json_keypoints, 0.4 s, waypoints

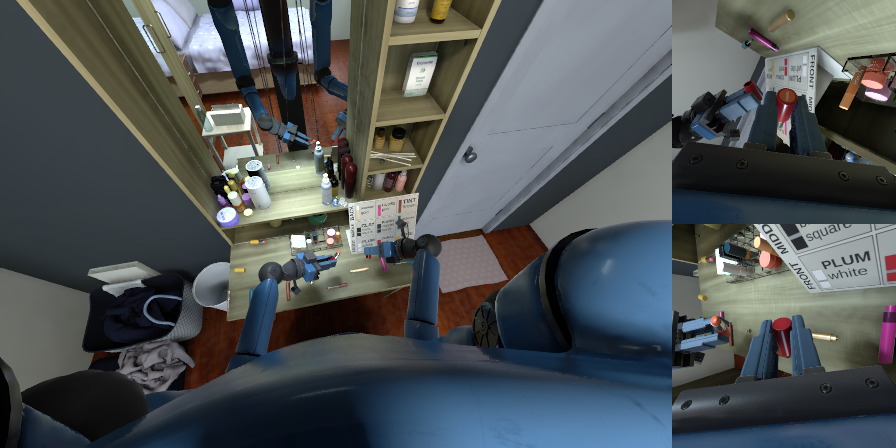R 430 -204 131, 38 61 -69, 17 -78 -60, 19. L 419 -54 127, 23 -86 -46, 88 39 -27, 18. Base. Camera 98 -13 893, 52 -10 -85, -19 -98 0
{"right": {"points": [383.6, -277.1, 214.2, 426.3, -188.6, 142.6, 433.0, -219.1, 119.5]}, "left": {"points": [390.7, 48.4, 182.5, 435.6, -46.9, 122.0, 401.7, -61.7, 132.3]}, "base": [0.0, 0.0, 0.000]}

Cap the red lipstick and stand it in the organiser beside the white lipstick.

{"right": {"points": [397.3, -205.8, 209.2, 461.3, -107.0, 183.4, 468.8, -118.0, 168.2]}, "left": {"points": [402.2, 80.9, 182.2, 442.9, -23.9, 139.0, 425.9, -31.8, 146.8]}, "base": [-0.2, -0.1, 0.000]}
